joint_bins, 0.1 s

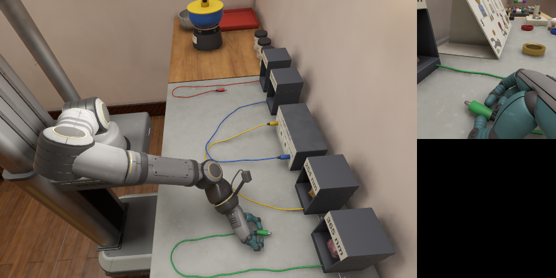R joints -101 -60 -121 110 43 -54 -8, 522 -308 0, 70 -7 -71, -10 -99 0, 9, tips 14 23 90, 15 54 91, 5 37 62. Torso joints 523. Base. Camera 409 -506 631, -1 65 -76, 100 -6 -6

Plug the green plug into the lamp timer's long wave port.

128 128 128 128 128 128 128 30 128 127 128 129 126 128 128 128 128 128 128 128 128
